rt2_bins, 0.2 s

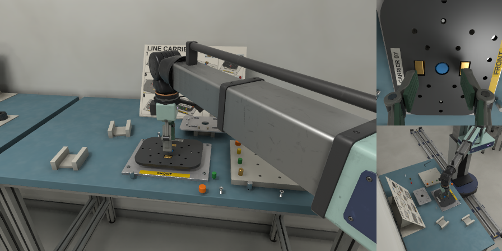R 525 -624 905, 0 0 -100, -5 100 0, 55. Base. Camera 385 -22 1279, 12 -88 -46, -99 -14 0

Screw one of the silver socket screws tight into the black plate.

0 132 120 131 128 128 176 124 128 128 128
